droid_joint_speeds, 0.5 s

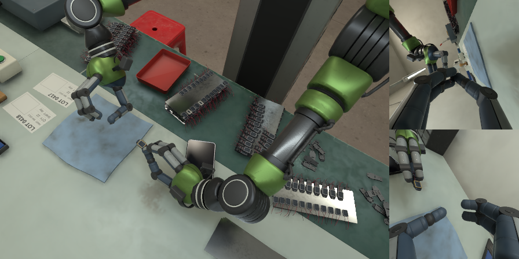R joints 20 -17 98 44 -86 -35, 455 -161 130, 77 54 -34, 59 -39 70, 24, tips 0 -21 129, 12 20 130, -12 20 131. L joints -8 5 58 61 -59 -135, 432 -53 84, -14 -99 -3, 43 -4 -90, 0, tips 0 8 145, 12 -4 145, -12 -5 144. Torso joints 723. Camera 637 151 621, -49 -25 -84, -56 82 9

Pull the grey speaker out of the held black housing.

[0.09, 0.22, -0.35, 0.01, -0.02, -0.82, 0.81, 0.000, 0.000, 0.000, 0.000, 0.000, 0.000, 0.000, 0.000, 0.000, 0.02, 0.13, -0.20, 0.12, -0.09, -0.32, 1.00, 0.000, 0.000, 0.000, 0.000, 0.000, 0.000, 0.000, 0.000, 0.000, 0.000]
